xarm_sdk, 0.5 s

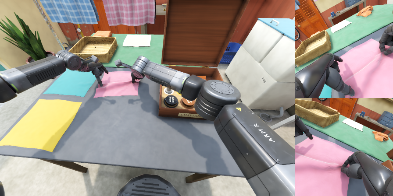R 656 145 815, 0 28 -96, 100 1 0, 0, tips 15 52 123, 15 66 125, 7 46 64, -10 43 56, -22 42 51. L 654 320 837, 2 -23 -97, -100 0 -2, 68, tips 15 9 124, 15 -105 124, 6 -44 74, -10 -40 66, -22 -39 60. Base. Head 5 42. Camera 143 10 1283, 64 6 -76, 9 -100 -1
right.set_servo_cartesian([656.5, 144.5, 814.7, -180.0, -16.5, 90.7])
right.set_gripper_position(0)
right.move_thumb(15.4, 51.7, 122.7)
right.move_index(14.9, 66.0, 125.0)
right.move_middle(6.7, 45.7, 63.7)
right.move_ring(-10.0, 42.8, 56.0)
right.move_little(-21.8, 41.6, 50.8)
left.set_servo_cartesian([653.9, 320.1, 836.6, -178.9, -13.6, -90.0])
left.set_gripper_position(599)
left.move_thumb(14.9, 8.6, 124.0)
left.move_index(15.3, -104.6, 124.1)
left.move_middle(5.9, -43.6, 74.2)
left.move_ring(-9.7, -40.4, 66.2)
left.move_little(-21.6, -38.8, 59.6)
base.move(0.0, 0.0, 0.0)
head.move(4.9, 42.1)

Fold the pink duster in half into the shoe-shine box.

right.set_servo_cartesian([655.8, 144.0, 811.8, -179.6, -16.4, 90.5])
right.set_gripper_position(5)
right.move_thumb(17.9, 70.6, 113.4)
right.move_index(18.8, 42.5, 116.8)
right.move_middle(6.8, 45.1, 63.3)
right.move_ring(-10.1, 43.1, 55.9)
right.move_little(-21.4, 41.6, 50.7)
left.set_servo_cartesian([651.4, 320.4, 835.0, -179.4, -14.2, -89.9])
left.set_gripper_position(289)
left.move_thumb(15.1, -16.5, 124.8)
left.move_index(15.4, -80.1, 125.5)
left.move_middle(6.0, -43.6, 74.1)
left.move_ring(-9.7, -40.4, 66.3)
left.move_little(-21.0, -38.7, 59.5)
